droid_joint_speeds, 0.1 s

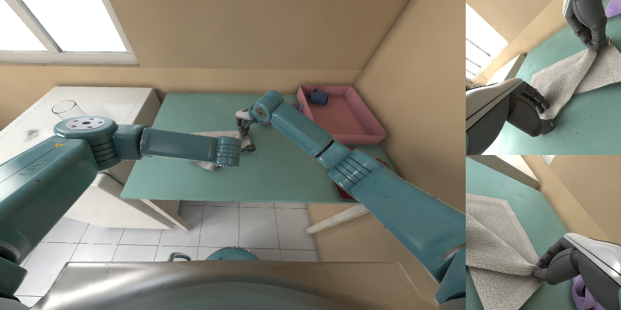R joints 60 14 -54 76 36 -66 19, 606 -42 851, -1 0 -100, 88 47 -1, 1, tips 15 37 125, 19 54 126, 5 51 125. L joints 79 14 -100 102 39 -105 128, 466 70 837, 3 2 -100, -79 -61 -3, 24, tips 15 -26 124, 21 -65 126, 4 -66 125. Torso joints 289. Base. Head 0 55. Camera 147 0 1334, 57 0 -82, 0 -100 0

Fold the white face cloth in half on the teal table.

[0.00, 0.00, 0.00, 0.00, 0.00, 0.00, 0.00, 1.00, 0.000, 0.000, 0.000, 0.000, 0.000, 0.000, 0.000, 0.000, 0.000, 0.01, 0.03, 0.01, -0.01, 0.00, 0.03, -0.03, 0.83, 0.001, -0.020, 0.001, 0.000, 0.027, -0.009, 0.000, 0.017, 0.000, 0.000, 0.000, 0.000, 0.00, 0.00, 0.00]
